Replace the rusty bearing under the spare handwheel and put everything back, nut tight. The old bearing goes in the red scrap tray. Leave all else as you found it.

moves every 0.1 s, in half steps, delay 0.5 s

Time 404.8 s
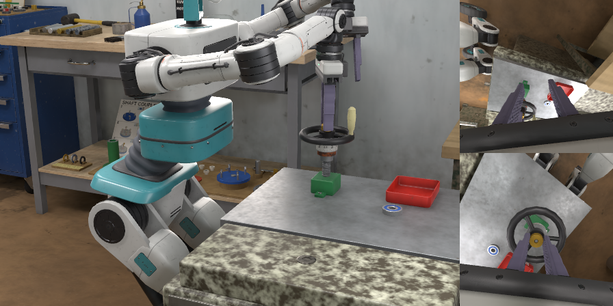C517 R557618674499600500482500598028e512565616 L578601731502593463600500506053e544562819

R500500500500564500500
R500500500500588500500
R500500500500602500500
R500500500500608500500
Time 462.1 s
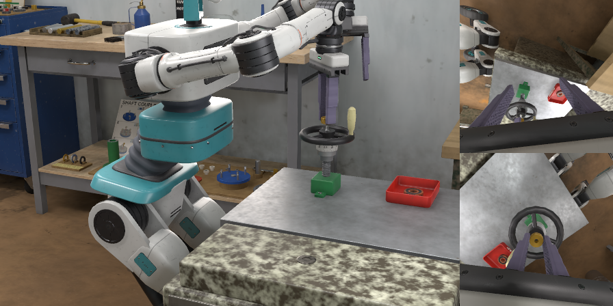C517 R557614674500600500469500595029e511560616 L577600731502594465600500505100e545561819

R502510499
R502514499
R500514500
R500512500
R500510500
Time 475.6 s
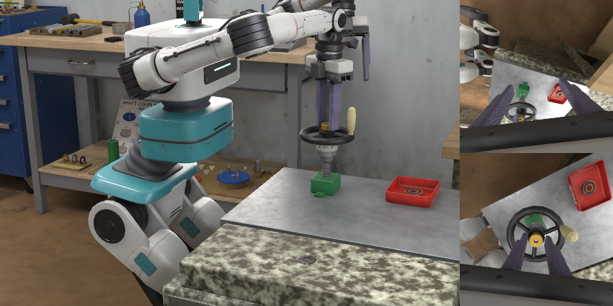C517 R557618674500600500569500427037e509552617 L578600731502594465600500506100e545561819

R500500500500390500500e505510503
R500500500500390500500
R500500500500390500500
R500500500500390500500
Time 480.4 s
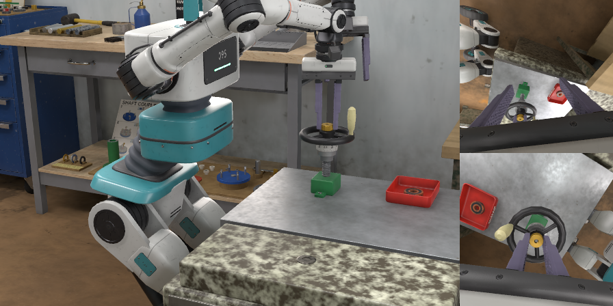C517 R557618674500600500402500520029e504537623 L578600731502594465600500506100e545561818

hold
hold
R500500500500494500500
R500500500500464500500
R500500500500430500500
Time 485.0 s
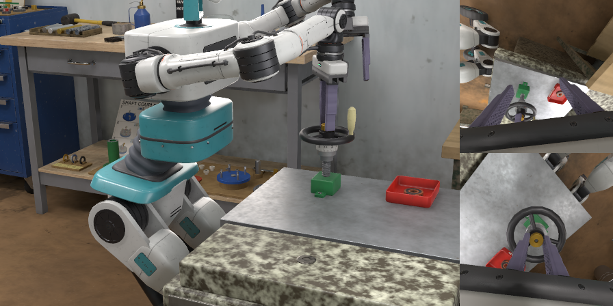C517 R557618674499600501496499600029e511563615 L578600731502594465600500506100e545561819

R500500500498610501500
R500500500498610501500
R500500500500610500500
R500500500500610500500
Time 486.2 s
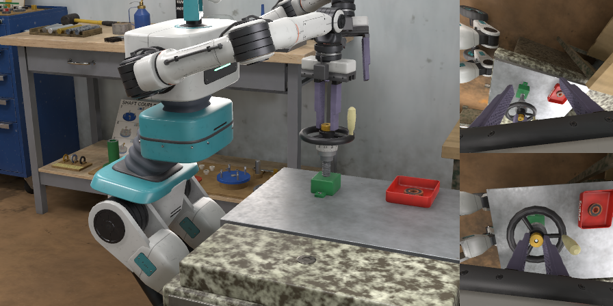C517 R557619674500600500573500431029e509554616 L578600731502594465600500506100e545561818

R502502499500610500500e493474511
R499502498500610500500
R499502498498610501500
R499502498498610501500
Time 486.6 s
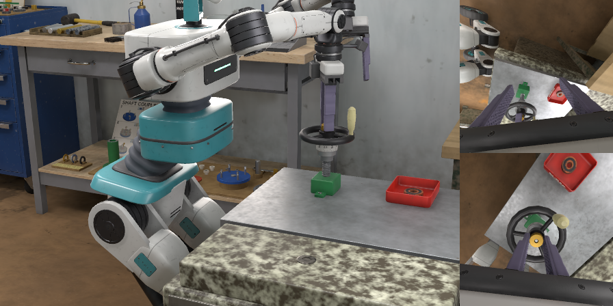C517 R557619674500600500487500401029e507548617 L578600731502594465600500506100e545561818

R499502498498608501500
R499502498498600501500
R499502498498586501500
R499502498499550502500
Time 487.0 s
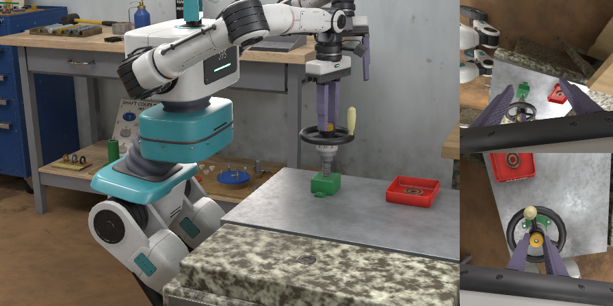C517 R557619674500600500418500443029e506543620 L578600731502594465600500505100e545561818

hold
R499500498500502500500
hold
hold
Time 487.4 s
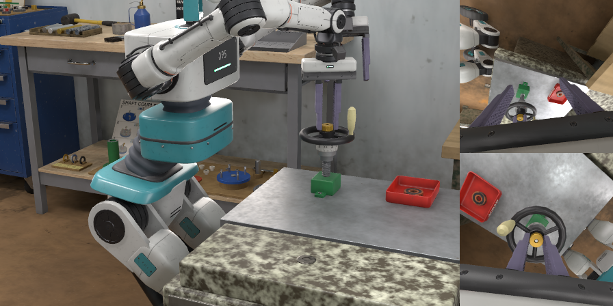C517 R557619674500600500401500514029e504538622 L578600731502594465600500505100e545561818

R499500498498500501510
R499500498498500501508
hold
hold
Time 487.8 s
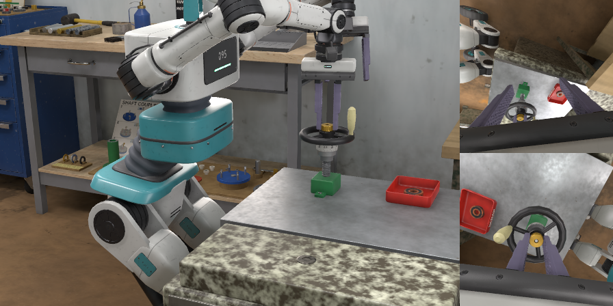C517 R557619674500600500402500521029e504538623 L578601731502594465600500506100e545561818

R500500500
hold
R501500502500494500500
R501500502502464499500
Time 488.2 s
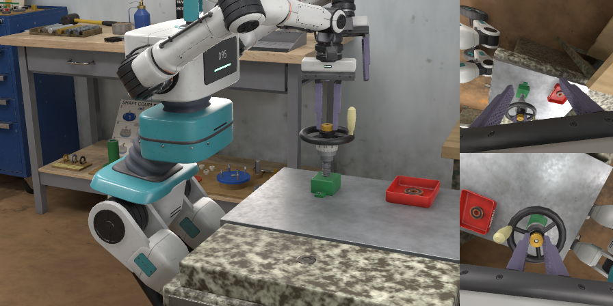C517 R557619674500600499402500522037e504538623 L578600731502594465600500506100e545561818

R500500500502430499500
R499500498500406500500
R500500500500394500500
R501500502500390500500
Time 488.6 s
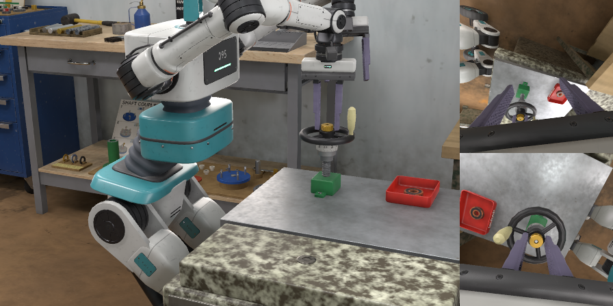C517 R557619674500600499402500520037e504538623 L578600731502594465600500506100e545561818

R502500499500390500500e505518490
R502500499500390500500
R500500500500390500500
R500500500500390500500
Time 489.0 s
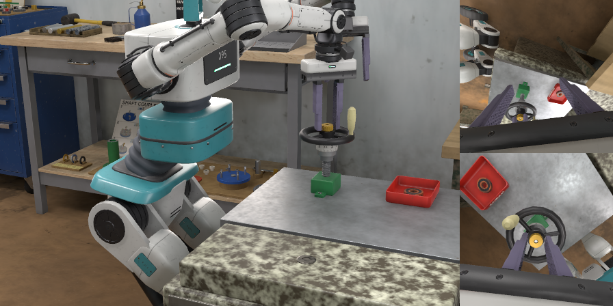C517 R557619674500600500410500456037e506543620 L578600731502594465600500505100e545561818

R500500500500390500500
R500502500500390500500
R500502500502390499500
R500500500502390499500
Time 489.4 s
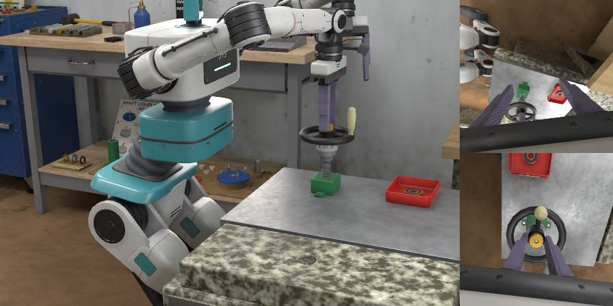C517 R557619674500600500472500404037e507547618 L578600731502594465600500505100e545561818

R498500501500390500500
R500500500500390500500e504510501
R500500500500390500500
R500500500500390500500
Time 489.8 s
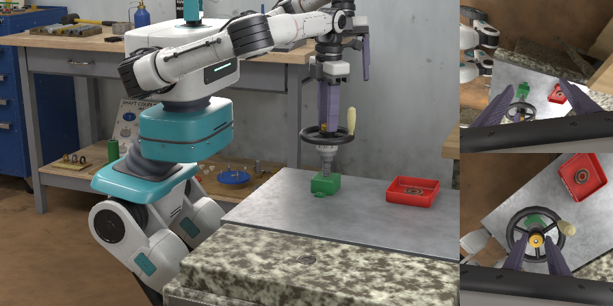C517 R557619674500600500552500415037e509553616 L578600731502594465600500506100e545561818

R500500500500390500500
R500500500500390500500
R500500500500390500500
R498502501500390500500
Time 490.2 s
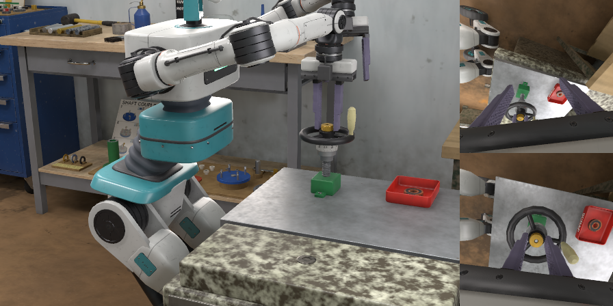C517 R557619674500600500598500482037e509556616 L578600731502594465600500506100e545561818

R500500500500390500500
R500500500500390500500
R500500500500392500500
R500500500500400500500
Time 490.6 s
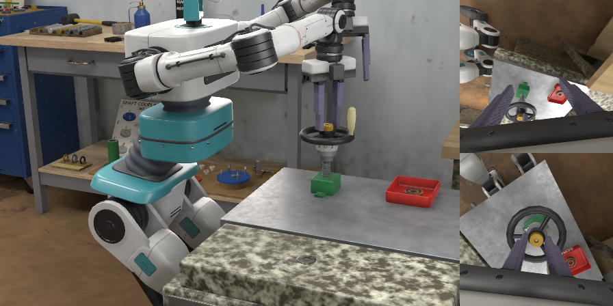C517 R557619674500600500580500560037e511560615 L578600731502594465600500506100e545561818

R500500500500414500500
R500500500500450500500e501498502
R500500500500484500500
hold
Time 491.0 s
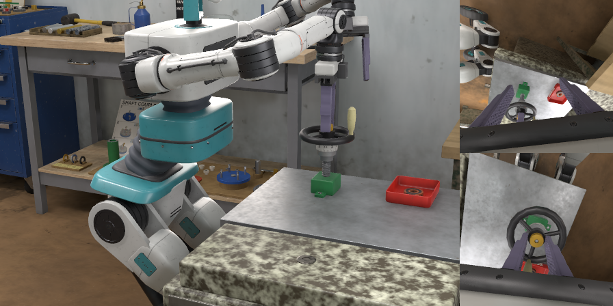C517 R557619674499600500510500600037e511563615 L578600731502594465600500506100e545561818

R500500500500500500463
hold
hold
hold
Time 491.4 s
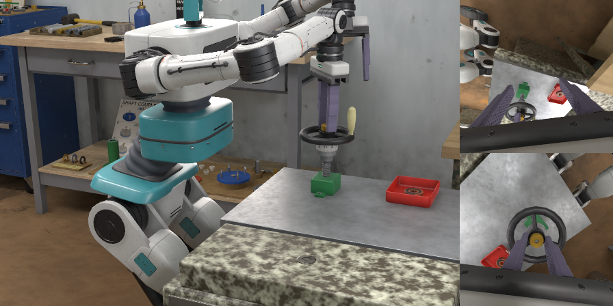C517 R557619674499600500469500595037e511563615 L578601731502594465600500506100e545561818

hold
hold
R500500500500506500500
R500500500500528500500
R500500500500554500500
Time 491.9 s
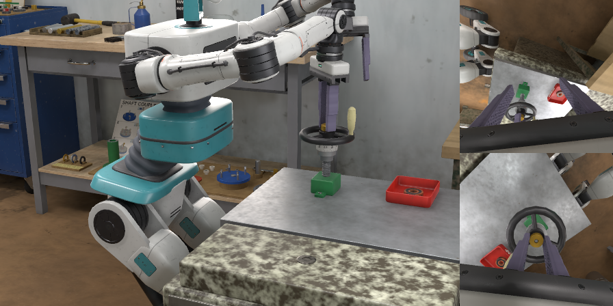C517 R557619674499600500469500595029e512563616 L578600731502594465600500506100e545561818

R500500500500578500500
R500500500498592501500
R500500500498598501500
R500500500500600500500
R500500500500600500500
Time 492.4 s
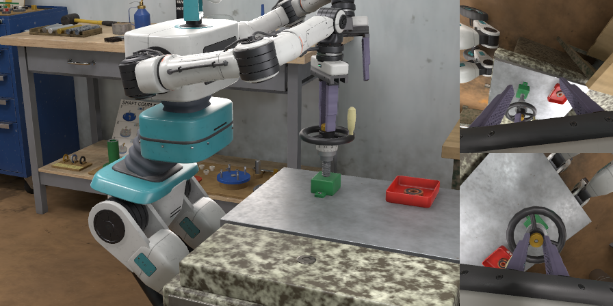C517 R557619674499600500484499599029e511563615 L578600731502594465600500505100e545561818

R500500500500600500500e496482501
R500500500500600500500
R500500500498598501500
R500500500500598500500
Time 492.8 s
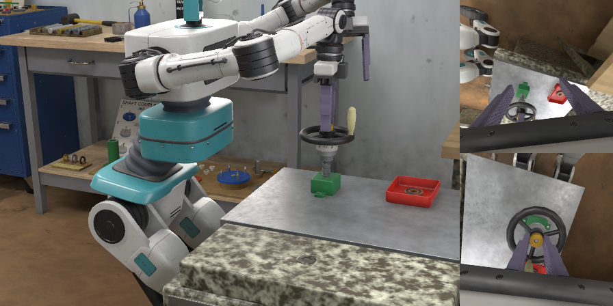C517 R557619674500600501550500586029e511561615 L578600731502594465600500505100e545561818

R500500500500600500500
R500500500501600502500
R500500500500600500500
R500500500500600500500e495478504
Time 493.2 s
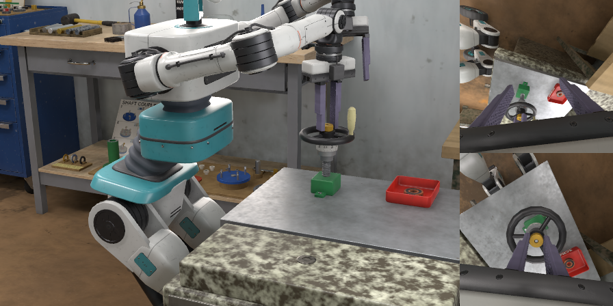C517 R557619674500600501596500528029e510558615 L578600731502594465600500505100e545561818

R500500500501600502500
R500500500500600500500
R500500500500600500500
R500502500500600500500
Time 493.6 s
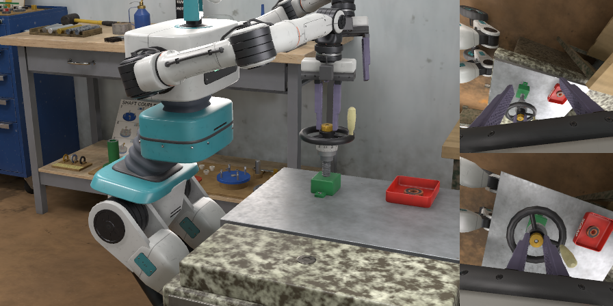C517 R557619674500600500590500455029e509555616 L578600731502594465600500505100e545561818

R500502500500598500500
R500502500500598500500
R499502498500600500500e493476511
R499502498501596502500
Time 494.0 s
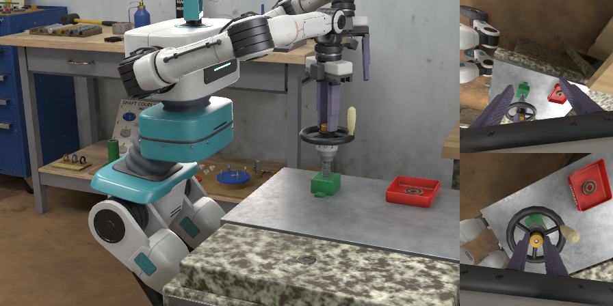C517 R557619674500600500534500406029e508551617 L578601731502594465600500505100e545561819

R499502498500592500500
R500502500498588501500
R500500500498582501500
R499500498500576500500
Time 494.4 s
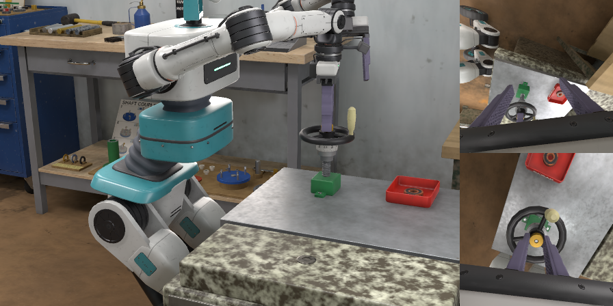C517 R557619674500600500461500408029e507547618 L578601731502594465600500506100e545561819

R500500500500572500500
R500500500501566502500
R500500500501556502500
R500500500500546500500
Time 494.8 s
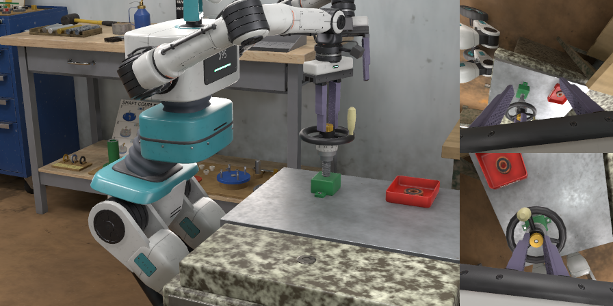C517 R557619674500600499412500452029e506543620 L578600731502594465600500506100e545561818

R500500500500536500500
R500500500500522500500
hold
hold
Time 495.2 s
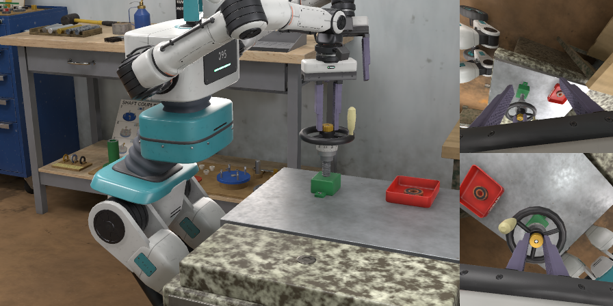C517 R557619674499600500400499500029e505540621 L578600731502594465600500506100e545561818

R500500500498504501521
hold
R500500500500502500500
hold
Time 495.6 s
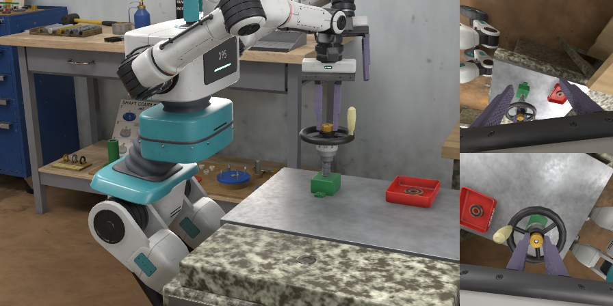C517 R557619674500600500402500520029e504539622 L578600731502594465600500505100e545561818

hold
hold
R500498500
R500488500
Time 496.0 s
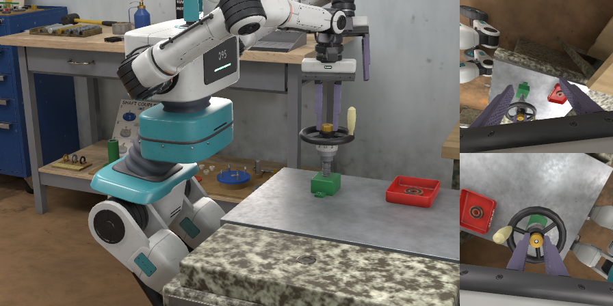C517 R557619674500600499402500521029e504539622 L578600731502594465600500505100e545561818

R500472500
R500448500
R500426500
R500414500
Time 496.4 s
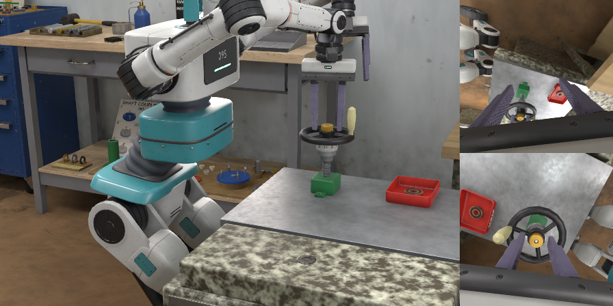C517 R557619674500600500402500521050e504539622 L578600731502594465600500505100e545561818

R497416497500500500507
R488438487
R475462472500500500523
R454482451
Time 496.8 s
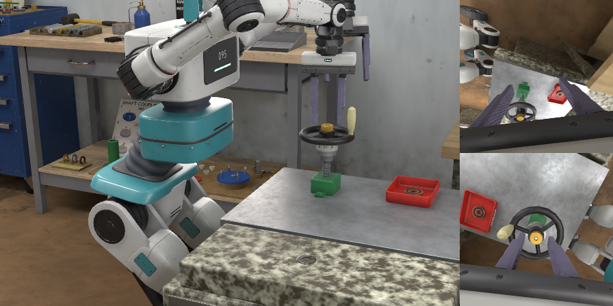C517 R557611674500600500402500521050e502535623 L578600731502594465600500506100e545561818

R439490437501500502531e443486436
R431494429
R427494426498500501514
R433494430498500501500
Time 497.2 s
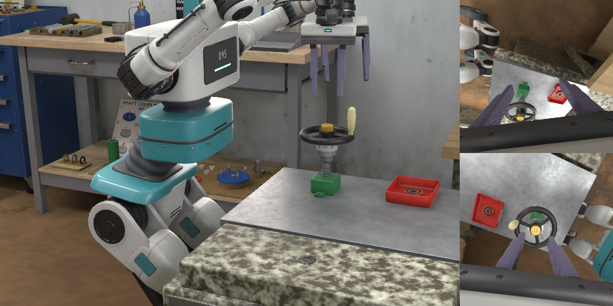C517 R555595672500600500402500521050e497530622 L578600731502594465600500505100e545561818

R440496439499500502505
R458498456
R475498472
R488498487
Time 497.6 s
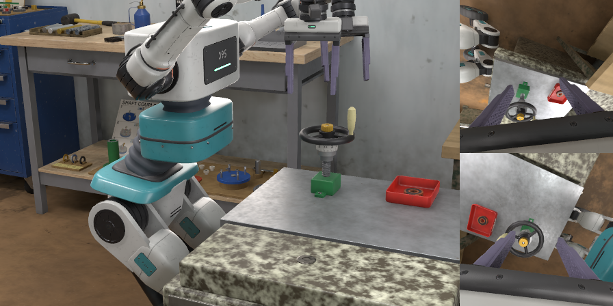C517 R542593658500600500402500521101e483528607 L578600731502594465600500505100e545561819

hold
R501500502500500500500
hold
hold
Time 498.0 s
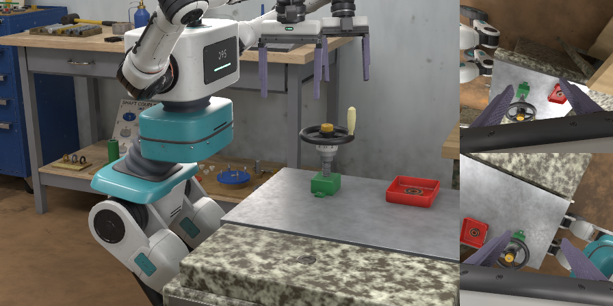C517 R530592646500600500402500521110e473530598 L578600731502594465600500505100e545561819

hold
hold
hold
hold
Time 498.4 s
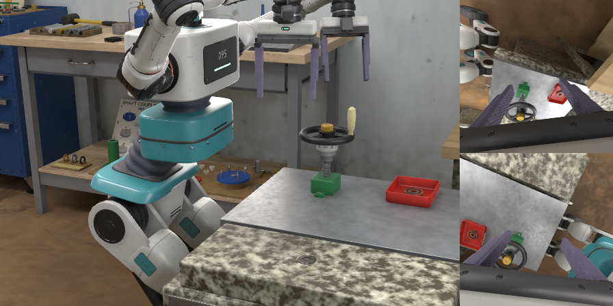C517 R529592646500600500402500521110e472530598 L578600731502594465600500506100e545561819

hold
hold
hold
hold
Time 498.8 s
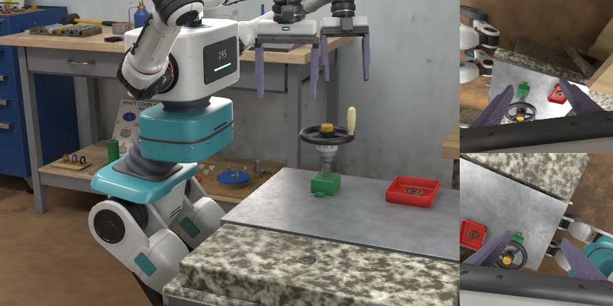C517 R529592646500600500402500521110e472530598 L578600731502594465600500506100e545561818

hold
hold
hold
hold
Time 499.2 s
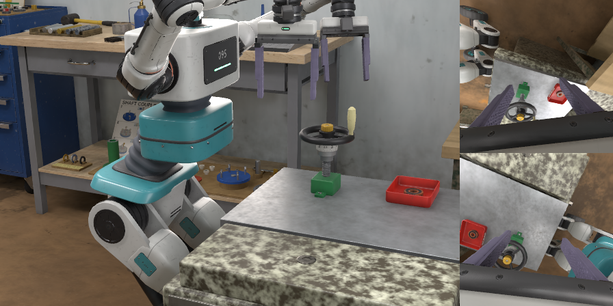C517 R529592646500600500402500521110e472530598 L578600731502594465600500505100e545561818

done
